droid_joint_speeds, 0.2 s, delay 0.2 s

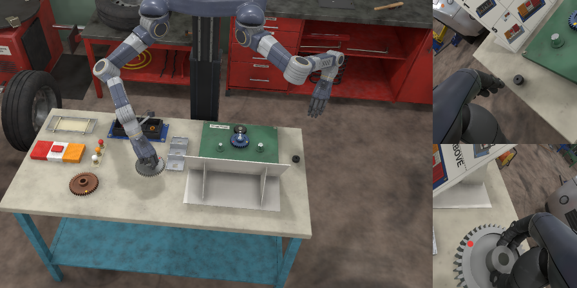R joints 47 57 -84 76 71 -53 -25, 562 -159 128, 0 -1 -100, 67 74 0, 31, tips 15 23 124, 24 70 125, 6 69 125, -10 42 56, -22 42 51. L joints 47 86 105 88 -71 -109 -155, 182 550 203, 0 0 -100, -94 34 0, 96, tips 15 12 123, 21 -106 124, 4 -106 125, -13 -107 122, -28 -104 102. Torso joints 684. Base. Camera 1616 187 1416, -68 -4 -73, -10 99 4

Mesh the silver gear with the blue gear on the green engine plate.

[0.11, -0.39, -0.33, 0.76, -1.04, -0.19, 1.13, 0.83, 0.000, 0.000, 0.000, 0.000, 0.000, 0.000, 0.000, 0.000, 0.000, 0.000, 0.000, 0.000, 0.000, 0.000, 0.000, 0.00, 0.00, 0.00, 0.00, 0.00, 0.00, 0.00, 0.00, 0.000, 0.000, 0.000, 0.000, 0.000, 0.000, 0.000, 0.000, 0.000, 0.000, 0.000, 0.000, 0.000, 0.000, 0.000, 0.001, 0.000, 0.000, 0.00]
